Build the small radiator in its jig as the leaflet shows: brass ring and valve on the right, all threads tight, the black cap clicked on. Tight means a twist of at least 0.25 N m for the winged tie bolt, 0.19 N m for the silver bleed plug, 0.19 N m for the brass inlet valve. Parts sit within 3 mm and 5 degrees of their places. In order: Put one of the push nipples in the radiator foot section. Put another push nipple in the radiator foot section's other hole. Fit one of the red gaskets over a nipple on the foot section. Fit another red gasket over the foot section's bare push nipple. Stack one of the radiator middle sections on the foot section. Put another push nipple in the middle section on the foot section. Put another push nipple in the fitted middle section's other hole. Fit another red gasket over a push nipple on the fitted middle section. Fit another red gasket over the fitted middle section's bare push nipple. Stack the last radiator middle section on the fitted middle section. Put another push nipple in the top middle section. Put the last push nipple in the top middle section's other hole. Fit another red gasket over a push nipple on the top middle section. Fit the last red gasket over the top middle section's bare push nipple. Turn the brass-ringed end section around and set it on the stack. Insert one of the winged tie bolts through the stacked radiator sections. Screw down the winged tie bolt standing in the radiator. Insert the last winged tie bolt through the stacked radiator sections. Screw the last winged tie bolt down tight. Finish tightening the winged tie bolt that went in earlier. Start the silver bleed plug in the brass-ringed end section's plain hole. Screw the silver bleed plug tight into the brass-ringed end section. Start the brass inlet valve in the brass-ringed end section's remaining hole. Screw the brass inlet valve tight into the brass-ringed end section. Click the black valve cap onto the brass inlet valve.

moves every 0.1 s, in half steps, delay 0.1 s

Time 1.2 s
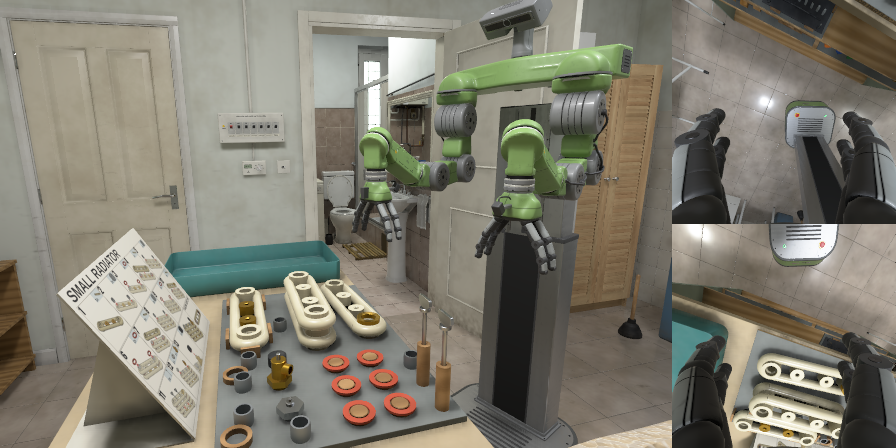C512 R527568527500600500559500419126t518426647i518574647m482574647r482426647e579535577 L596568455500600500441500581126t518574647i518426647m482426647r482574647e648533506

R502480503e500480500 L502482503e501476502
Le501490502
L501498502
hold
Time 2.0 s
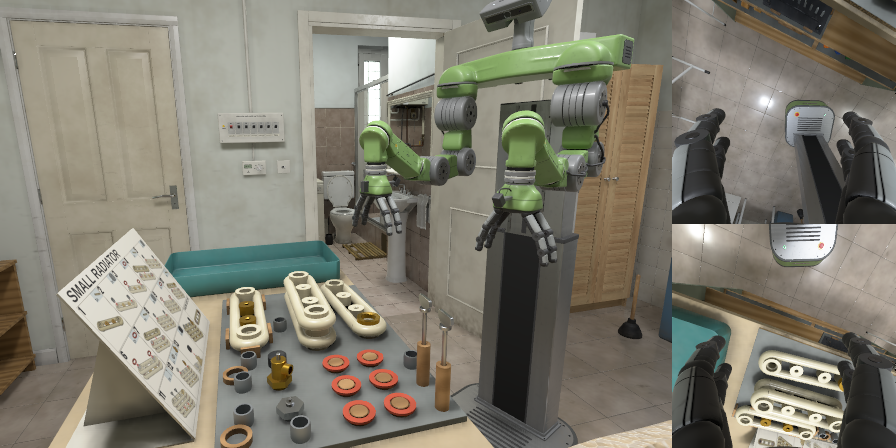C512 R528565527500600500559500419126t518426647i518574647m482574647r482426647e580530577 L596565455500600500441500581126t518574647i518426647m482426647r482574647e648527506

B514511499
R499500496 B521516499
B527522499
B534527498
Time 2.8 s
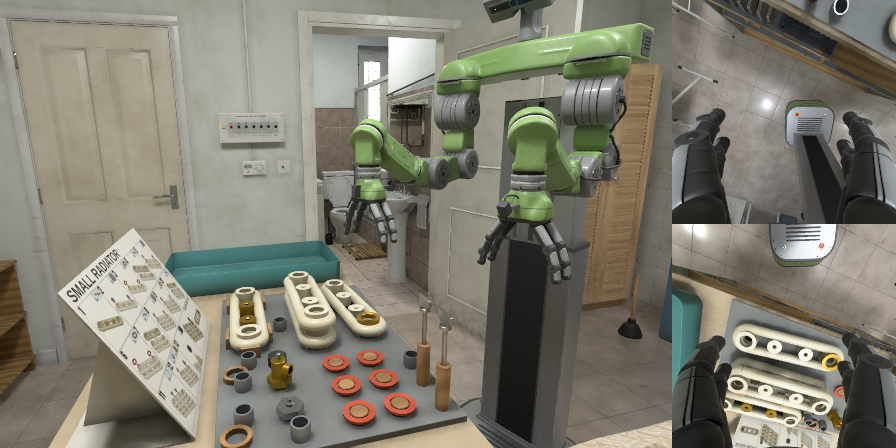C512 R519565499500600500559500419126t518426647i518574647m482574647r482426647e572530552 L587565427500600500441500581126t518574647i518426647m482426647r482574647e640527481

B554543497
B556544497
B558546497
B559546497
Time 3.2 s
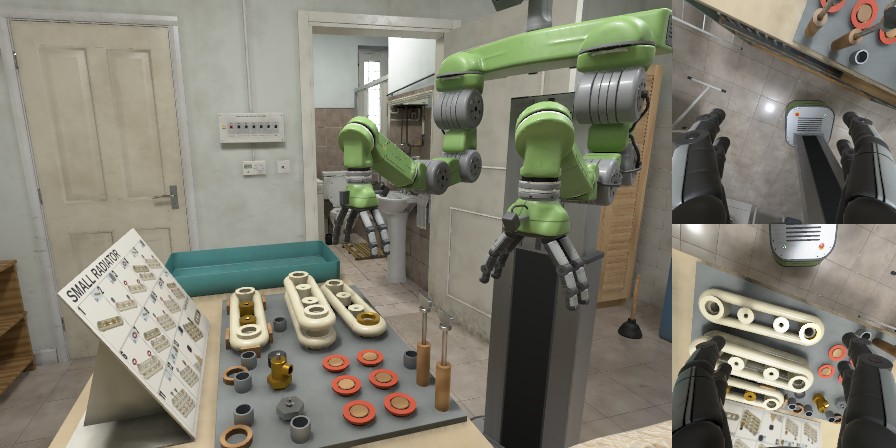C512 R511565472500600500558500418126t518426647i518574647m482574647r482426647e565530525 L578565400500600500442500582126t518574647i518426647m482426647r482574647e632527454

B557546497
B556544497
B554543497
B551540498
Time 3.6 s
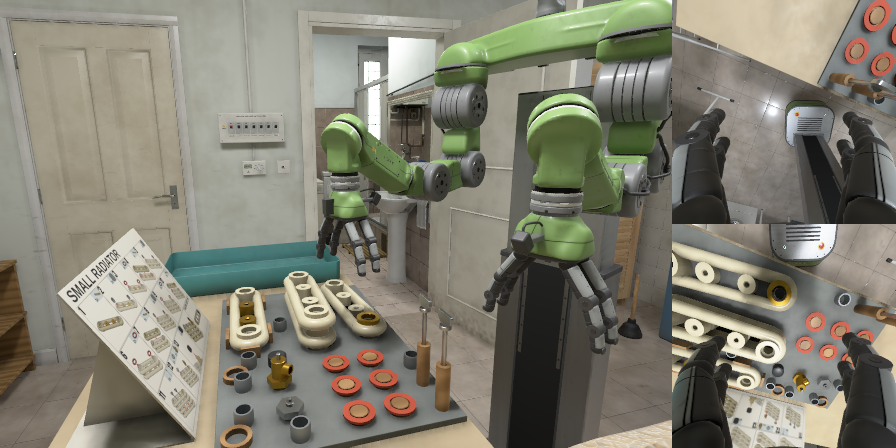C512 R501565441500600500557500418126t518426647i518574647m482574647r482426647e554530490 L568565367500600500443500582126t518574647i518426647m482426647r482574647e621527418

B547538498
B543534498
B539531498
B533526498
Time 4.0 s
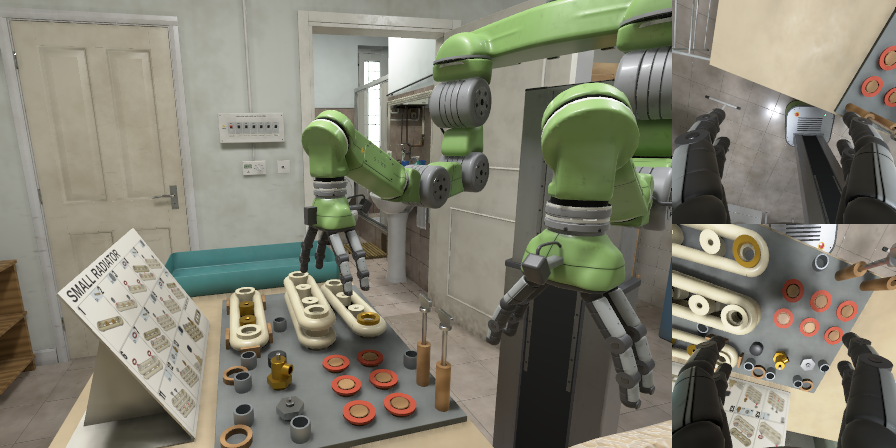C512 R495565421500600500557500418126t518426647i518574647m482574647r482426647e549530472 L561565347500600500443500582126t518574647i518426647m482426647r482574647e616527400

B527521499
B520516499
B514511499
B507505499
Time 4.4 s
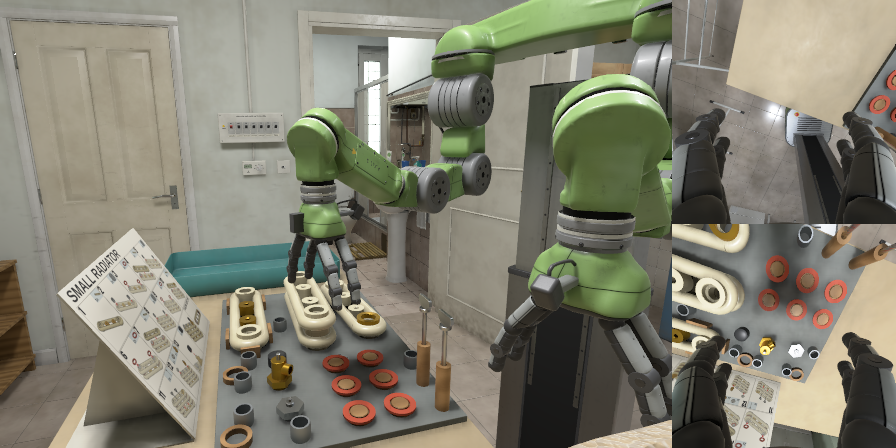C512 R490565408500600500556500417126t518426647i518574647m482574647r482426647e545530457 L556565334500600500444500583126t518574647i518426647m482426647r482574647e611527384

hold
hold
hold
hold
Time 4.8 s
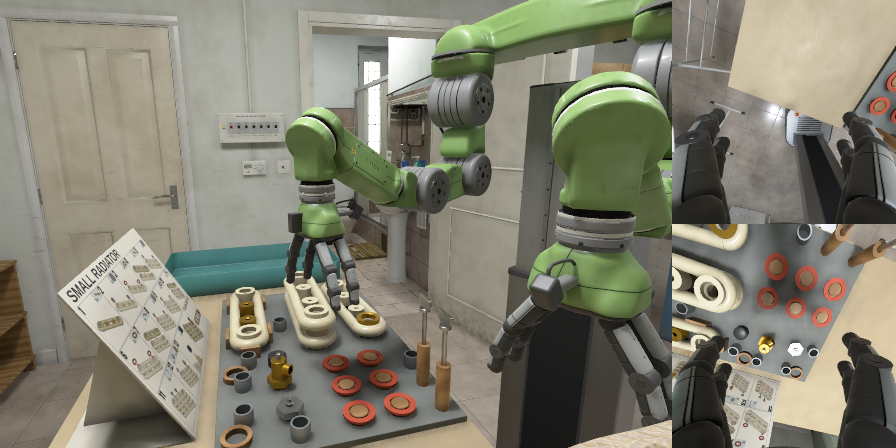C512 R490565409500600500556500417126t518426647i518574647m482574647r482426647e544530457 L556565335500600500444500583126t518574647i518426647m482426647r482574647e610527384

hold
R499502491500494500500t500501500i500499500m500499500r500501500
R499504488500490500500t500507500i500494500m500494500r500506500
R500508486500484500500t500512500i500488500m500488500r500512500e493498487
